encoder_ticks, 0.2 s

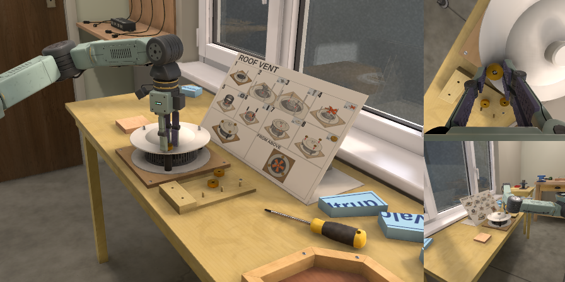R joints -40 99 78 103 78 100 166, 700 -107 100, 0 0 -100, 78 62 0, 29. Torso joints 580. Base. Camera 265 -1075 568, 47 79 -40, 86 -50 1
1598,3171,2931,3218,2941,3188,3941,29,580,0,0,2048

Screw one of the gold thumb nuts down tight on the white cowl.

1597,3168,2929,3219,2944,3188,3970,16,580,0,0,2048
